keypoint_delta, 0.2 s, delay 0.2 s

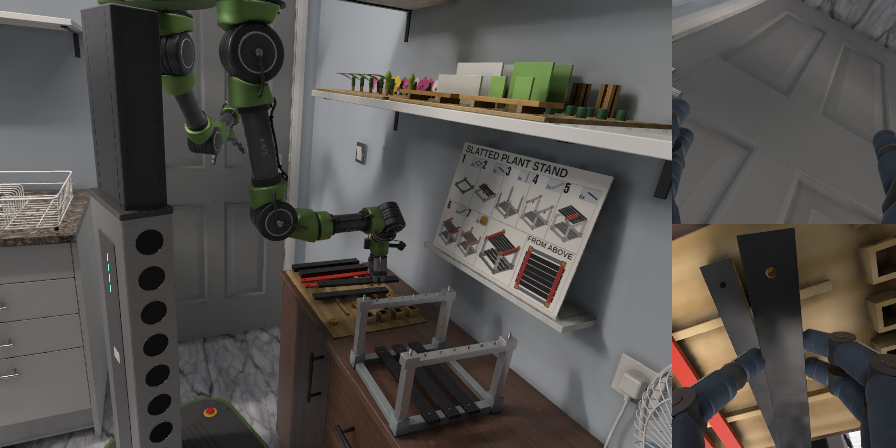R 169 577 1217, 0 100 1, 18 1 -98, 25, tips 0 -21 145, 12 20 147, -12 21 147. L -470 361 1947, 1 88 48, -74 33 -59, 126, tips 0 75 145, 12 -74 147, -12 -74 147. Base. Camera 1471, 3 32 95, 100 -8 0

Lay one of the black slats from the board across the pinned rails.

R536437416513500486489500515t500514495i500490496m500486496 L500500500500499499500499499 B500500500
